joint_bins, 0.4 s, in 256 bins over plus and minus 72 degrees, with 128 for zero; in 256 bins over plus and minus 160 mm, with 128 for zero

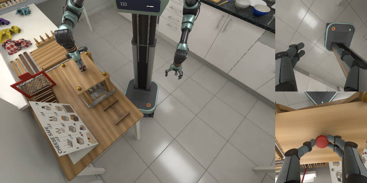R joints -15 43 126 43 -102 -22, 330 -345 1058, -1 1 -100, 69 72 0, 28, tips 0 -23 145, 12 22 146, -12 23 147. L joints -48 12 108 9 -60 94, 114 289 829, 0 0 -100, 1 -100 0, 90, tips 0 54 145, 12 -53 147, -12 -53 147. Torso joints 932. Base. Camera 840 152 1734, -50 -12 -86, -20 98 -2

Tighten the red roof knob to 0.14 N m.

127 128 129 128 128 213 27 128 127 128 128 129 128 128 129 128 128 128 128 128 128 128 182 128 128 128 128 128 128 128 128 128 128 128 128 128
